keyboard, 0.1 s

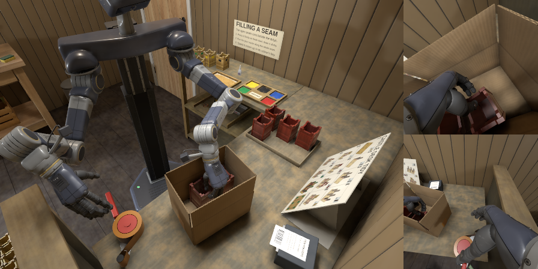R -313 559 376, 36 86 37, 52 14 -84, 96, tips 15 -12 123, 21 106 124, 4 107 125, -13 107 122, -29 105 102. L 3 747 492, -22 97 6, -58 -19 79, 16, tips 15 -31 124, 24 -63 126, 6 -62 126, -10 -40 66, -22 -39 59. Base. Camera 862, -2 67 74, 100 3 0

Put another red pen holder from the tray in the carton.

L> d1 r16
